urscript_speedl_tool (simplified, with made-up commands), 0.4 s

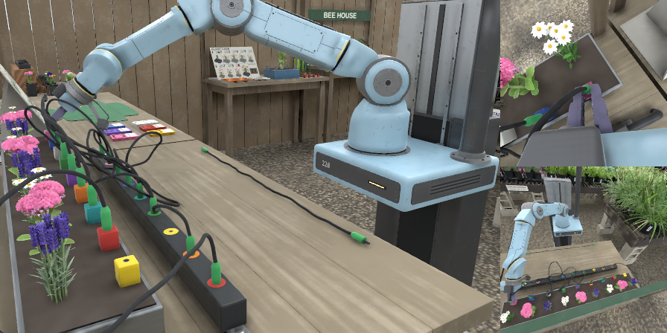R -480 219 1041, -71 69 -13, -17 1 99, 10. Base. Camera 352, 0 30 95, 100 0 0

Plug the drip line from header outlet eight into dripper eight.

speedl(in_tool([-0.001, 0.000, 0.002, 0.00, 0.00, 0.00]), a=5)
rq_move(168)
set_base([0.000, 0.000, 0.000])
